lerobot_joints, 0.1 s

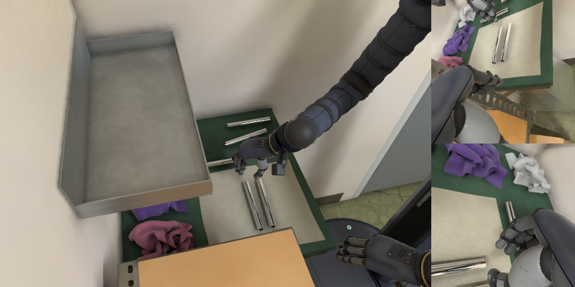R joints 7 14 -29 104 -19 -90 68, 478 -190 70, -1 0 -100, 77 -64 -1, 27, tips 15 26 124, 21 68 125, 4 68 125, -13 68 122, -28 70 109. L joints 49 66 -89 130 47 -37 9, 340 152 143, 0 0 -100, -45 89 0, 96, tips 15 12 123, 21 -106 124, 4 -106 125, -13 -107 122, -28 -104 102. Torso joints 915. Camera 713 286 818, -18 -62 -76, -96 28 -1
{"right_j1.pos": 6.9, "right_j2.pos": 13.7, "right_j3.pos": -29.3, "right_j4.pos": 103.7, "right_j5.pos": -18.8, "right_j6.pos": -89.8, "right_j7.pos": 68.2, "right_grip.pos": 29, "right_thumb_x.pos": 15.1, "right_thumb_y.pos": 25.9, "right_thumb_z.pos": 124.0, "right_index_x.pos": 21.2, "right_index_y.pos": 68.4, "right_index_z.pos": 125.3, "right_middle_x.pos": 4.0, "right_middle_y.pos": 68.2, "right_middle_z.pos": 125.4, "right_ring_x.pos": -13.0, "right_ring_y.pos": 68.4, "right_ring_z.pos": 121.6, "right_little_x.pos": -27.8, "right_little_y.pos": 70.5, "right_little_z.pos": 109.2, "left_j1.pos": 48.8, "left_j2.pos": 66.5, "left_j3.pos": -88.7, "left_j4.pos": 130.0, "left_j5.pos": 46.8, "left_j6.pos": -37.0, "left_j7.pos": 9.4, "left_grip.pos": 100, "left_thumb_x.pos": 15.0, "left_thumb_y.pos": 12.0, "left_thumb_z.pos": 123.1, "left_index_x.pos": 21.1, "left_index_y.pos": -105.6, "left_index_z.pos": 124.2, "left_middle_x.pos": 4.0, "left_middle_y.pos": -106.2, "left_middle_z.pos": 125.3, "left_ring_x.pos": -12.5, "left_ring_y.pos": -106.9, "left_ring_z.pos": 121.5, "left_little_x.pos": -28.1, "left_little_y.pos": -104.4, "left_little_z.pos": 102.2, "t1.pos": 914.8}

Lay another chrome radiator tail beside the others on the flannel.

{"right_j1.pos": 8.4, "right_j2.pos": 12.5, "right_j3.pos": -28.3, "right_j4.pos": 101.5, "right_j5.pos": -20.6, "right_j6.pos": -93.0, "right_j7.pos": 71.9, "right_grip.pos": 30, "right_thumb_x.pos": 15.1, "right_thumb_y.pos": 24.8, "right_thumb_z.pos": 124.0, "right_index_x.pos": 21.2, "right_index_y.pos": 68.5, "right_index_z.pos": 125.3, "right_middle_x.pos": 4.0, "right_middle_y.pos": 69.2, "right_middle_z.pos": 125.4, "right_ring_x.pos": -13.0, "right_ring_y.pos": 69.4, "right_ring_z.pos": 121.6, "right_little_x.pos": -27.8, "right_little_y.pos": 71.5, "right_little_z.pos": 109.2, "left_j1.pos": 48.6, "left_j2.pos": 66.4, "left_j3.pos": -88.7, "left_j4.pos": 129.8, "left_j5.pos": 46.6, "left_j6.pos": -36.9, "left_j7.pos": 9.4, "left_grip.pos": 100, "left_thumb_x.pos": 15.0, "left_thumb_y.pos": 12.0, "left_thumb_z.pos": 123.1, "left_index_x.pos": 21.1, "left_index_y.pos": -105.6, "left_index_z.pos": 124.2, "left_middle_x.pos": 4.0, "left_middle_y.pos": -106.2, "left_middle_z.pos": 125.3, "left_ring_x.pos": -12.6, "left_ring_y.pos": -106.9, "left_ring_z.pos": 121.5, "left_little_x.pos": -28.2, "left_little_y.pos": -104.4, "left_little_z.pos": 102.2, "t1.pos": 915.9}
